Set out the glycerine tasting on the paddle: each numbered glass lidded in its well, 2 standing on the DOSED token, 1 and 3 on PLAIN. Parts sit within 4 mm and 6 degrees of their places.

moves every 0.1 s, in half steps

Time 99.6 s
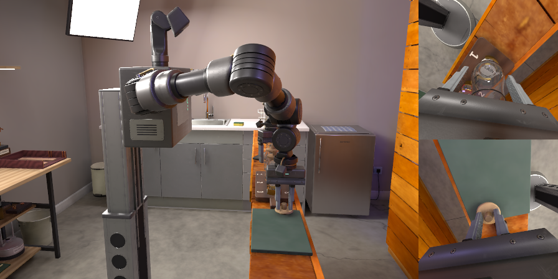C511 R555600487500600500401500514018e525497446 L563588579500600500596500529084e560489633

hold
hold
hold
R500496500 L500498500
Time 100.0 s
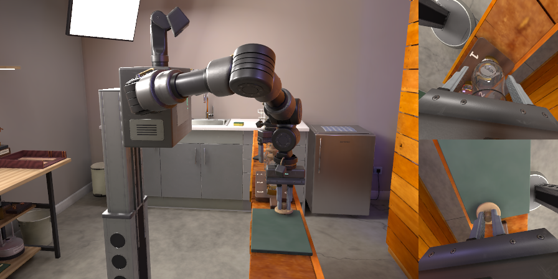C511 R555600487500600500401500514015e525497446 L563588579500600500596500529084e560489633

R500484500 L500484500
R500466502 L500466500
R501438512 L500434500
R502414524 L498408502
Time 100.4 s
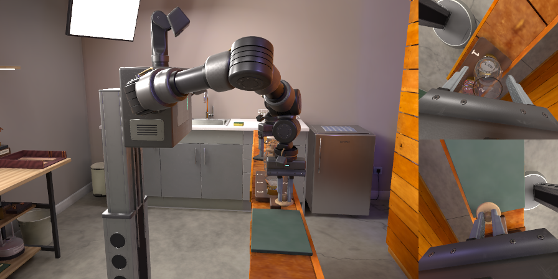C511 R556592488500600500401500514015e523493446 L563579579500600500596500529084e558485634

R500400540e494430526 L497392512e470424523
R501398550e497428536 L495394528e465424535
R503398558e498430542 L497416558e466440563
R504402561e498436544 L496444588e470464588
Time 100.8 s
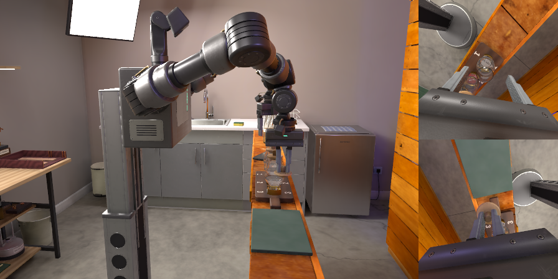C511 R556571498500600500401500514015e523479452 L562560586500600500596500529084e552471642

R506408567e501440550 L494468608e470482604
R509418577e507446559 L493480616e466490609
R507444593e519462572 L493486618e462498609
R508472605e530480585 L493488616e450490602
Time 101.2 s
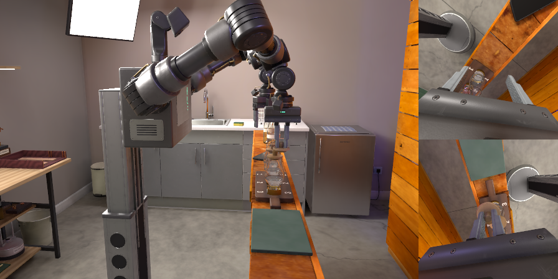C511 R557557515500600500401500514015e524469463 L561555609500600500596500529084e545469663

R509490613e536494592 L493486612e443484593
R509498613e535500596 L492486604e444490583
R509500615e531502597 L494490580e458500564
R509502615e527504601 L497494554
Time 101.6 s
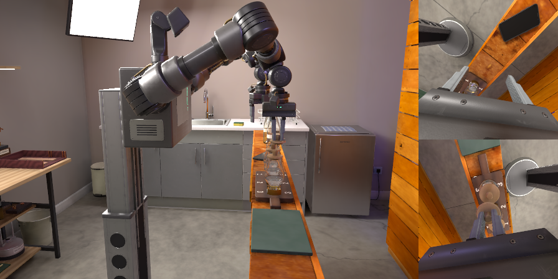C511 R559557538500600500401500514015e531468483 L560553628500600499596500529084e534467680

R509502613e521506602 L498496526
R509500613e514508606 L499498506
R509500613e508508607
R509500613
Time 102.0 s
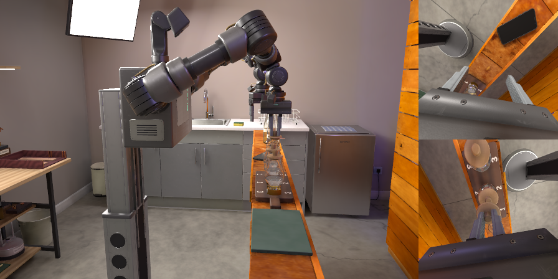C511 R561557560499600500401500514015e534469504 L560553630500600500596500529084e533467683

R508504609
R507508601
R505518571
R503526534
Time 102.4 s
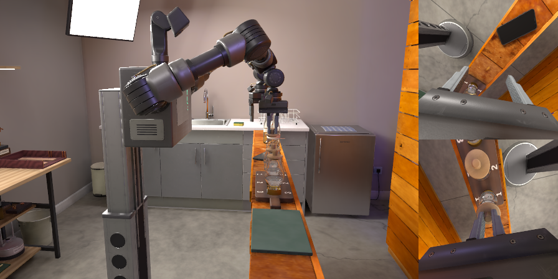C511 R562559578500600499401500514015e533473524 L560553630500600500596500529084e533467683

R501520508
hold
hold
hold
